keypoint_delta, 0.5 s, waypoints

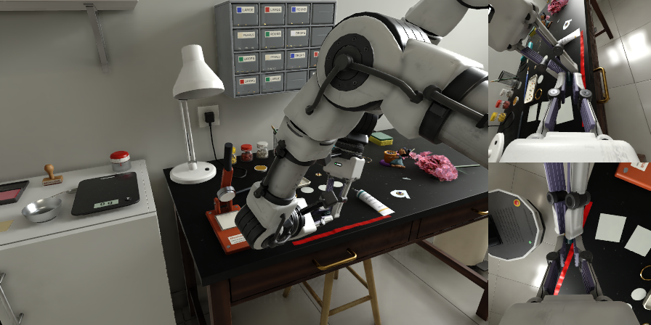R 189 383 603, -26 93 -24, -68 0 74, 12. L 165 381 580, 69 35 64, 28 68 -68, 10. Camera 467, -1 39 92, 100 4 0

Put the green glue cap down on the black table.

R500501500497499504503499497 L500500500509521479492480520
